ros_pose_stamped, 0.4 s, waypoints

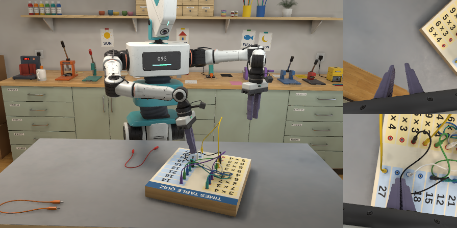R 531 50 82, 14 20 -97, 81 -59 0, 2. L 482 358 201, 0 0 -100, 34 -94 0, 28. Base. Camera 1744 -385 660, -92 25 -30, 26 97 1
right_pose: {position: {x: 0.5306, y: 0.0495, z: 0.0820}, orientation: {x: -0.884, y: -0.451, z: -0.110, w: 0.057}}
right_gripper: {position: 0.0024}
left_pose: {position: {x: 0.4816, y: 0.3585, z: 0.2010}, orientation: {x: 0.985, y: 0.170, z: 0.000, w: 0.001}}
left_gripper: {position: 0.0275}
base: {forward: 0.0000, left: 0.0000, turn_left: 0.000}

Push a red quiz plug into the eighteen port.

right_pose: {position: {x: 0.5320, y: 0.0471, z: 0.0680}, orientation: {x: -0.885, y: -0.448, z: -0.111, w: 0.057}}
right_gripper: {position: 0.0003}
left_pose: {position: {x: 0.4812, y: 0.3587, z: 0.2010}, orientation: {x: 0.985, y: 0.171, z: 0.000, w: 0.001}}
base: {forward: 0.0002, left: -0.0002, turn_left: -0.001}
